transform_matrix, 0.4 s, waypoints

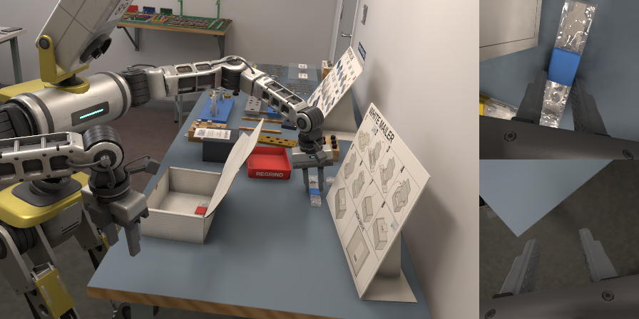R 408 -226 139, 1 18 -98, 100 -3 0, 44. L 546 418 20, 17 9 -98, -88 -44 -19, 28. Base. Camera 936 -789 677, -42 80 -43, 87 49 7
right matrix: 0.034 0.999 0.005 0.408 0.983 -0.034 0.178 -0.226 0.178 -0.001 -0.984 0.139; gripper: 0.044
left matrix: 0.448 -0.878 0.167 0.546 -0.894 -0.440 0.087 0.418 -0.003 -0.188 -0.982 0.020; gripper: 0.028
base: 0.000 0.000 0.000

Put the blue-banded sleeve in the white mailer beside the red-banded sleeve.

left matrix: 0.448 -0.878 0.168 0.546 -0.894 -0.440 0.086 0.418 -0.002 -0.188 -0.982 0.021; gripper: 0.022
